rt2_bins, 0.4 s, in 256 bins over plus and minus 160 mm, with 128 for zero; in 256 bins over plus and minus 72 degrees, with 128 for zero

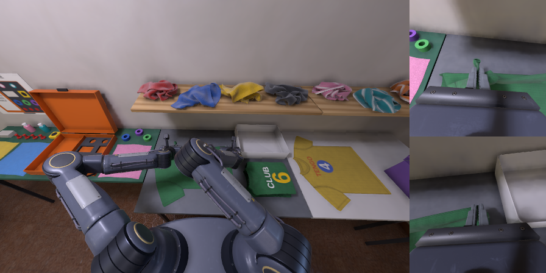R 589 -143 78, 81 -1 -59, -2 -100 -1, 5. L 554 180 125, 79 -2 -62, -2 -100 0, 5. Base. Head 0 48. Camera 52 2 775, 67 0 -74, 0 -100 0

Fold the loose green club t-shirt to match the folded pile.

0 134 128 130 128 128 128 240 137 128 132 128 128 128 239 128 128 128 128 128
